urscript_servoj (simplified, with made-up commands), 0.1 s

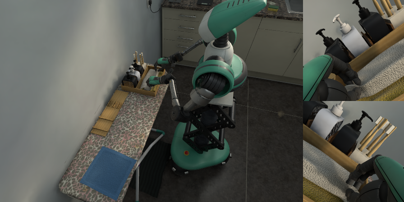R joints 2 67 -39 114 -15 -33 84, 451 -275 809, 34 6 -94, 94 4 34, 3, tips 17 42 122, 24 61 126, 6 60 125, -10 43 56, -22 41 51. L joints 28 11 -70 94 -27 -69 75, 453 -83 809, 34 -6 -94, -94 6 -34, 2, tips 16 -43 122, 23 -60 125, 7 -59 125, -10 -42 56, -22 -42 51. Torso joints 310. Base. Camera 82 941 1903, 22 -61 -76, -95 -29 -5
right: servoj([0.0419, 1.1629, -0.6833, 1.9905, -0.2562, -0.5768, 1.4648])
right: rq_move(247)
right: set_thumb([0.017, 0.042, 0.122])
right: set_index([0.024, 0.061, 0.126])
right: set_middle([0.006, 0.060, 0.125])
right: set_ring([-0.010, 0.043, 0.056])
right: set_little([-0.022, 0.041, 0.051])
left: servoj([0.4859, 0.1977, -1.2159, 1.6391, -0.4674, -1.1985, 1.3133])
left: rq_move(250)
left: set_thumb([0.016, -0.043, 0.122])
left: set_index([0.023, -0.060, 0.125])
left: set_middle([0.007, -0.059, 0.125])
left: set_ring([-0.010, -0.042, 0.056])
left: set_little([-0.022, -0.042, 0.051])
set_torso([0.310])
set_base([0.000, 0.000, 0.0000])

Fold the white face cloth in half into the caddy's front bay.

right: servoj([0.0424, 1.1589, -0.6860, 1.9838, -0.2534, -0.5724, 1.4624])
right: rq_move(255)
right: set_thumb([0.017, 0.056, 0.116])
right: set_index([0.021, 0.049, 0.121])
right: set_middle([0.005, 0.050, 0.120])
right: set_ring([-0.011, 0.042, 0.056])
right: set_little([-0.021, 0.041, 0.051])
left: servoj([0.4855, 0.1951, -1.2111, 1.6360, -0.4485, -1.2003, 1.3036])
left: rq_move(255)
left: set_thumb([0.018, -0.057, 0.116])
left: set_index([0.022, -0.049, 0.121])
left: set_middle([0.006, -0.049, 0.120])
left: set_little([-0.021, -0.042, 0.051])
set_base([0.000, 0.000, 0.0002])
